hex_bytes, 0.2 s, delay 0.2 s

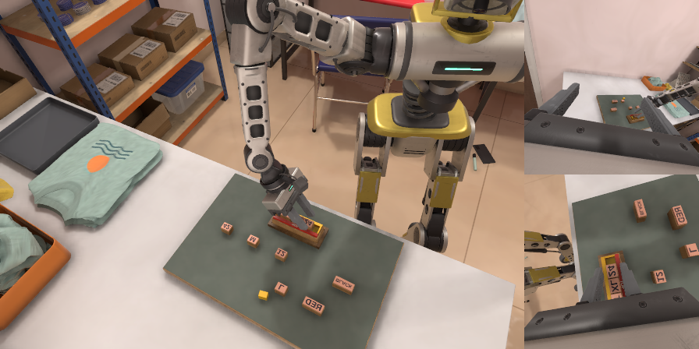R 43 739 443, 48 83 -28, -50 -1 -87, 31. L 458 392 365, -80 24 -55, -58 -13 80, 110. Base. Camera 831, -7 78 62, 100 8 0

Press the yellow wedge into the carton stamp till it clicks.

8239487BC6C981C9C8B1E800800800800800800000800800800
